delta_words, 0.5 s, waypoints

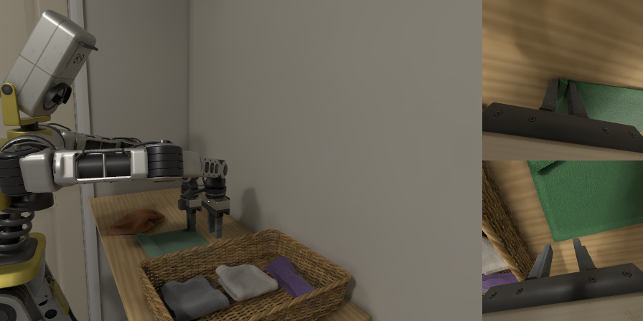R -68 445 971, 1 100 0, -51 1 86, 38. L -173 518 1162, 5 99 -9, 50 -10 -86, 18. Base. Camera 532, 1 21 98, 100 -4 0

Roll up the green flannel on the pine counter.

R right 1 open 1 L right 3 down 2 near 7 tipnear 4 tipright 2 close 9
